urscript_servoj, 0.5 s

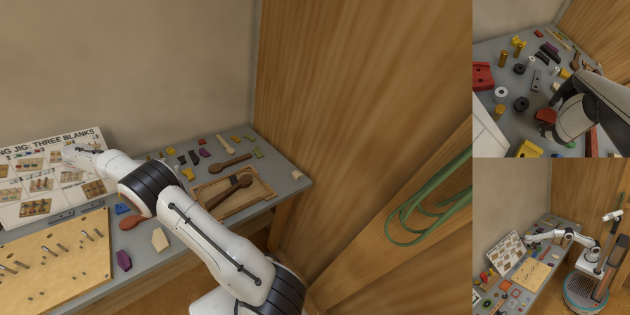R joints -30 54 55 -69 110 87, 703 220 10, 0 -2 -100, 5 -100 2, 28, tips 22 32 177, 21 101 178, 9 62 105, -14 57 93, -30 55 85. Torso joints 469. Base. Camera 16 117 671, 66 -36 -66, -48 -88 0
servoj([-0.5264, 0.9373, 0.9620, -1.2076, 1.9279, 1.5140])
rq_move(203)
set_thumb([0.022, 0.032, 0.177])
set_index([0.021, 0.101, 0.178])
set_middle([0.009, 0.062, 0.105])
set_ring([-0.014, 0.057, 0.093])
set_little([-0.030, 0.055, 0.085])
set_torso([0.469])
set_base([0.000, 0.000, 0.0000])

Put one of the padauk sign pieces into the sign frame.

servoj([-0.5267, 0.9384, 0.9613, -1.2093, 1.9290, 1.5132])
rq_move(248)
set_thumb([0.021, 0.040, 0.176])
set_index([0.022, 0.091, 0.178])
set_little([-0.029, 0.055, 0.085])
set_base([0.000, 0.000, -0.0001])
